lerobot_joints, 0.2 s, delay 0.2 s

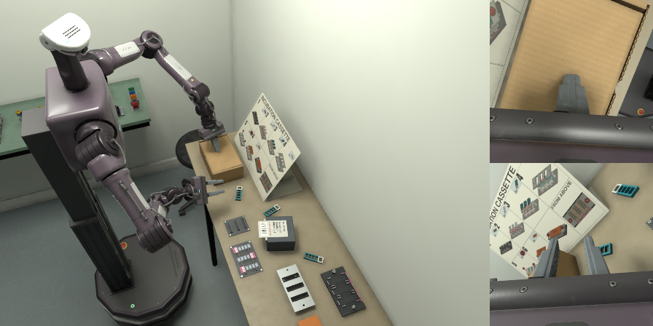R joints 28 48 -103 107 71 -29 -91, 454 -155 1005, 95 11 -28, -13 -68 -72, 32. L joints 84 35 -120 87 -35 5 -111, 513 99 958, 10 -37 -92, -96 -27 0, 0. Torso joints 919. Base. Camera 227 -1103 2236, 22 63 -75, 94 -33 0
{"right_j1.pos": 28.2, "right_j2.pos": 48.5, "right_j3.pos": -103.5, "right_j4.pos": 106.8, "right_j5.pos": 70.8, "right_j6.pos": -28.7, "right_j7.pos": -90.8, "right_grip.pos": 29, "left_j1.pos": 83.9, "left_j2.pos": 34.8, "left_j3.pos": -120.5, "left_j4.pos": 87.2, "left_j5.pos": -34.6, "left_j6.pos": 4.9, "left_j7.pos": -111.4, "left_grip.pos": 0, "t1.pos": 919.3, "forward.pos": 0.0, "left.pos": 0.0, "turn_left.pos": 0.0}

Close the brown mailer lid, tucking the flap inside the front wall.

{"right_j1.pos": 26.5, "right_j2.pos": 50.7, "right_j3.pos": -100.8, "right_j4.pos": 102.9, "right_j5.pos": 73.4, "right_j6.pos": -30.0, "right_j7.pos": -73.5, "right_grip.pos": 29, "left_j1.pos": 83.5, "left_j2.pos": 34.5, "left_j3.pos": -120.5, "left_j4.pos": 86.7, "left_j5.pos": -34.5, "left_j6.pos": 5.1, "left_j7.pos": -111.5, "left_grip.pos": 0, "t1.pos": 918.3, "forward.pos": 0.0, "left.pos": 0.0, "turn_left.pos": 0.0}
